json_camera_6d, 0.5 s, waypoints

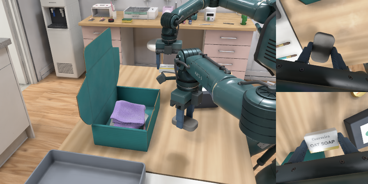R 137 -114 1130, 3 87 50, 98 7 -18, 78. L 150 90 797, 3 87 49, 65 -39 66, 47. Base. Camera 1411, -3 -87 -50
{"right": {"position": [0.137, -0.114, 1.130], "rotation": [0.188, -0.496, 0.847, 0.982, 0.071, -0.176], "gripper": 0.078}, "left": {"position": [0.150, 0.090, 0.797], "rotation": [-0.763, -0.301, 0.572, 0.646, -0.390, 0.656], "gripper": 0.047}, "base": [0.000, 0.000, 0.000]}

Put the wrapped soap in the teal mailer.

{"right": {"position": [0.011, -0.022, 1.015], "rotation": [0.228, -0.492, 0.840, 0.973, 0.091, -0.211], "gripper": 0.074}, "left": {"position": [0.144, 0.089, 0.799], "rotation": [-0.792, -0.286, 0.540, 0.610, -0.403, 0.682], "gripper": 0.044}, "base": [0.000, 0.000, 0.000]}
